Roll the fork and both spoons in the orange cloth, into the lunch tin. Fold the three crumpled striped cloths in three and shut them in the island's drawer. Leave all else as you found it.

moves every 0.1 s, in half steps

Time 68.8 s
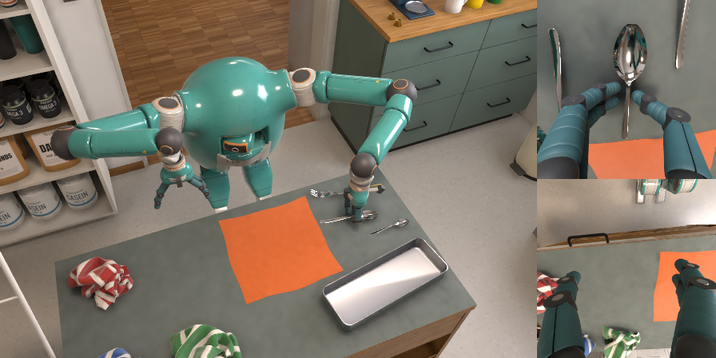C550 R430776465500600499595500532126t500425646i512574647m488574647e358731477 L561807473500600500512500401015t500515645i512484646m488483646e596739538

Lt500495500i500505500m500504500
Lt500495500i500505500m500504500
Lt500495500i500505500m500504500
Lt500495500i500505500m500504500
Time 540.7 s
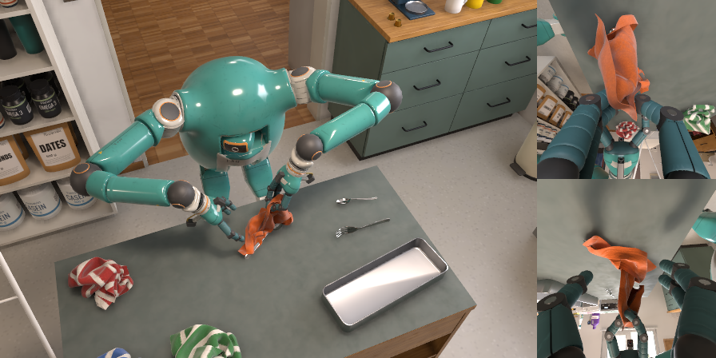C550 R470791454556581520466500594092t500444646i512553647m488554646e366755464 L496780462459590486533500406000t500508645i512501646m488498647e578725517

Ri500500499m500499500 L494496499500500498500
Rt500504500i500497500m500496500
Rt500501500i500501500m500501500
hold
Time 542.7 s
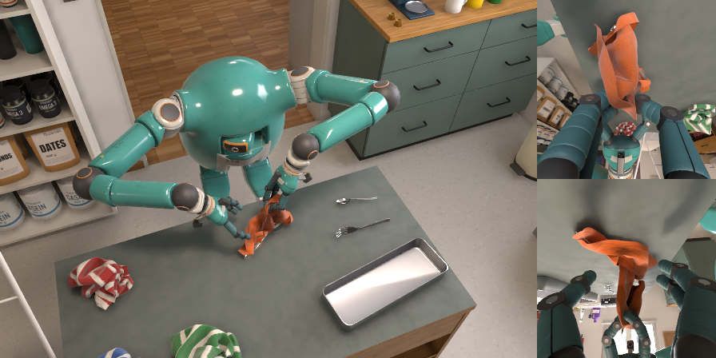C550 R475793456558579521466500594084t500449646i512551647m488550646e369758463 L495780461460591486533500406000t500508645i512501646m488498647e577724517

R546522516t500502500i500498500m500498500
R543524514t500507500i500494500m500493500
R541524512t500499500i500499500m500498500
R541528512t500504500i500495500m500495500e535512483
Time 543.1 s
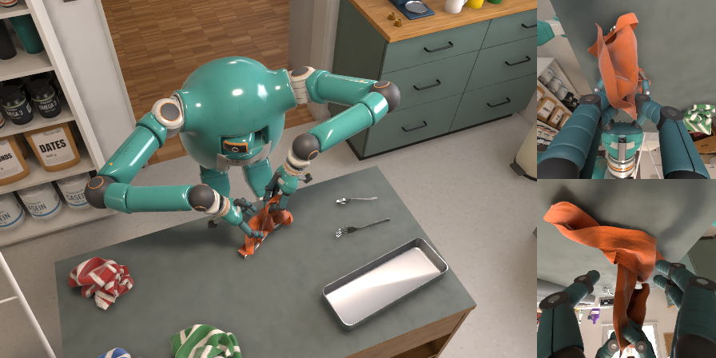C550 R485798459558579521466500594076t500453646i512547647m488546646e377763458 L496780461460591486533500406000t500508645i512501646m488498647e577724517

R539526513t500497500i500501500m500502500
R524516508
Rm500503500
hold
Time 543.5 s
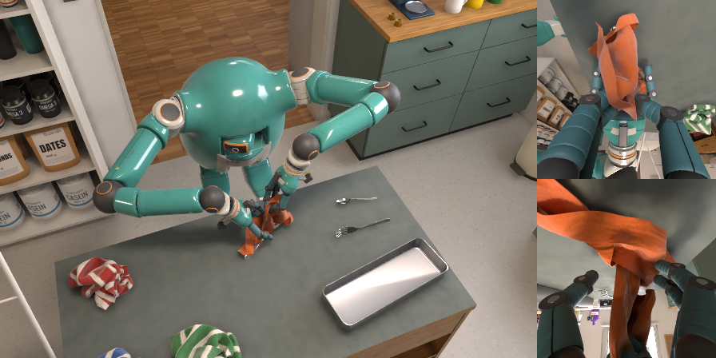C550 R490802460558579521466500594079t500451646i512547647m488547647e382764456 L496780461460591486533500406000t500508645i512501646m488498647e577725517

R498500500500500502500
hold
R500500500500500500500
R500500500
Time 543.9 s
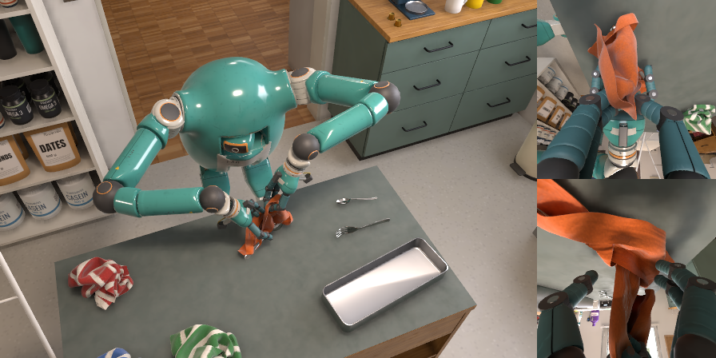C550 R490802460558579521466500594080t500451646i512548647m488547646e382764456 L496780461460591486533500406000t500508645i512501646m488498647e577725517

hold
hold
Rt500506500i500495500m500495500
hold
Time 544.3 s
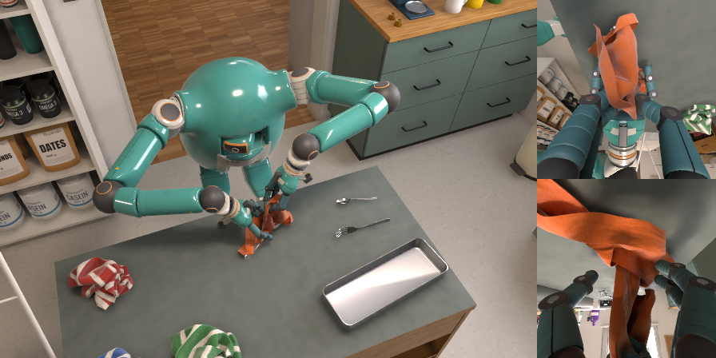C550 R490802460558579521466500594078t500452646i512547647m488547646e382764456 L496780461460591486533500406000t500508645i512501646m488498647e577725517

Rm500495500
Ri500495500m500495500
Rt500503500i500495500m500495500
Rt500504500i500495500m500495500
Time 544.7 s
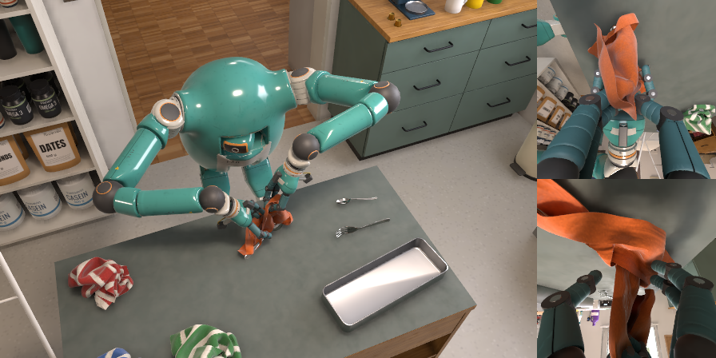C550 R490802460558579521466500594067t500457646i512541647m488541646e382764456 L496780461460591486533500406000t500508645i512501646m488498647e577725517

Rt500504500i500495500m500495500
Rt500505500i500495500m500495500
Rt500505500i500495500m500495500
Rt500505500i500495500m500495500
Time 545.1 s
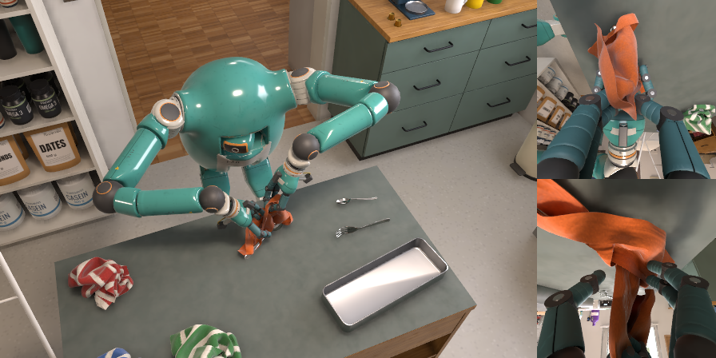C550 R490802460558579521466500594056t500462646i512535647m488535647e382764456 L496780461460591486533500406000t500508645i512501646m488498647e577725517

Rt500505500i500495500m500495500
Rt500505500i500495500m500495500
Rt500506500i500495500m500495500
Rt500506500i500495500m500495500
